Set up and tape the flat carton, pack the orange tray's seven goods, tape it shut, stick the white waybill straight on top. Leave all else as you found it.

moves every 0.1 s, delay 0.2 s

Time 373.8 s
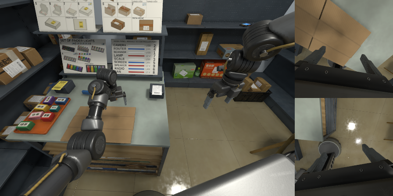C545 R579603342500600500596500528110e611493305 L450635368501600500596499529110e444605295 E483545

hold
B500500498
B500500494
B500500487
B500500481
B500500474
R501500499 B500500468
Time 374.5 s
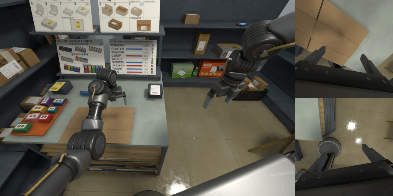C545 R579603342500600500596500528110e611493305 L450635368501600500596499529110e444605295 E483545

R501500499 L501500500 B500500462
B500500457
L501499500 B500500451
B500500445
R501500499 B500500440
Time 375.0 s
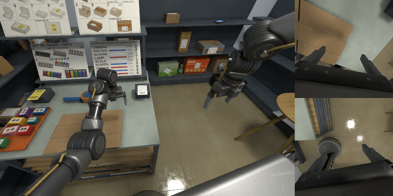C545 R579603342500600500596500528110e609493307 L450635368501600500596499529110e443605294 E483545

B500500437
L501500500 B500500432
B500500428
B500500424
R501499499 B500500422
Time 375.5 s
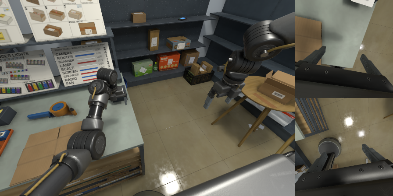C545 R579603342500600500596500528110e611493305 L450635368501600500596499529110e444604295 E483545

B500500418
B500500417
L500499499 B500500414
B500500414
B500500413
